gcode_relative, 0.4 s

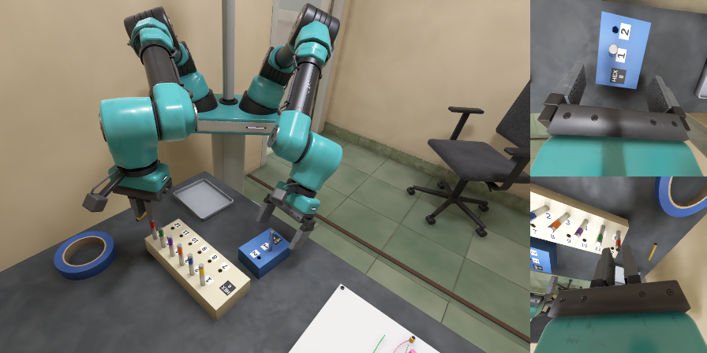R 829 -141 131, 1 0 -100, -27 -96 0, 16. L 828 137 65, 32 -39 -86, -78 -62 -1, 94. Camera 1277 34 542, -80 11 -59, 8 99 7

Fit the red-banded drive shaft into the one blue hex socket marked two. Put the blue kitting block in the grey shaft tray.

T1 G91 G1 X0.1 Y1.1 Z-36.4
T2 G91 G1 X5.9 Y-7.4 Z-25.9
